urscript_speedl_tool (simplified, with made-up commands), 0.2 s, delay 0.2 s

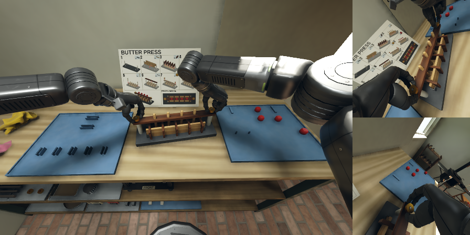R 147 374 415, 0 100 1, 99 0 12, 22, tips 12 27 125, 24 64 125, 6 64 126, -9 40 59, -22 39 54. L -167 374 365, 0 100 0, -55 0 -84, 22, tips 15 -29 124, 25 -66 126, 6 -64 126, -9 -40 59, -22 -40 53. Base. Head 6 37. Camera 497, -1 72 70, 100 1 0

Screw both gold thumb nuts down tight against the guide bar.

right: speedl(in_tool([0.000, 0.000, -0.005, -0.02, 0.01, -1.74]), a=5)
right: rq_move(182)
right: set_thumb([0.000, 0.000, 0.000])
right: set_index([0.000, 0.000, 0.000])
right: set_middle([0.000, 0.008, 0.000])
right: set_ring([0.000, 0.000, 0.000])
right: set_little([0.000, 0.000, 0.000])
left: speedl(in_tool([0.000, -0.002, -0.003, -0.02, 0.01, -1.73]), a=5)
left: rq_move(178)
left: set_thumb([0.000, 0.000, 0.000])
left: set_index([0.001, -0.011, -0.002])
left: set_middle([0.000, -0.009, -0.001])
left: set_ring([0.000, 0.000, 0.000])
left: set_little([0.000, 0.000, 0.000])
set_base([0.000, 0.000, 0.00])
set_head([0.00, 0.00])
